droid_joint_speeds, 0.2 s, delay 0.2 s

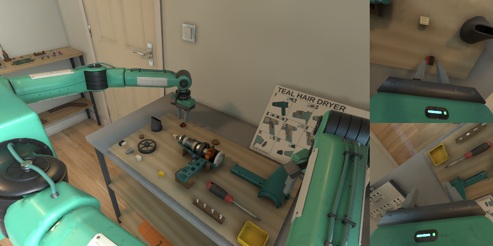R joints 78 85 -64 92 89 -105 27, 483 -628 210, -1 0 -100, 34 94 -1, 72. L joints 84 -1 -87 46 84 -88 50, 732 -41 59, -1 0 -100, -4 100 0, 29. Torso joints 572. Base. Camera 67 -594 651, 63 51 -58, 64 -77 2

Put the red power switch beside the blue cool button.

[0.00, 0.00, 0.00, 0.00, 0.00, 0.00, 0.00, 0.35, 0.00, -0.01, 0.00, -0.01, 0.00, 0.00, -0.01, 0.74, 0.000, 0.000, 0.000, 0.00]
